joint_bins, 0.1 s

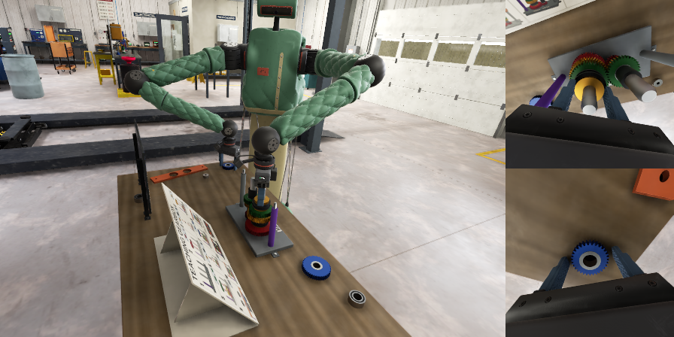R joints 73 48 -120 134 -130 70 115, 420 -167 769, 0 0 -100, -33 -94 1, 80. L joints 94 20 -117 74 -79 66 -35, 922 69 907, -1 0 -100, -100 -8 1, 51. Torso joints 751. Base. Camera 1712 137 1395, -89 -12 -43, -16 99 6

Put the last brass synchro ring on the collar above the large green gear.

128 128 128 128 128 128 128 104 128 128 128 128 128 128 128 153 128 128 128 128
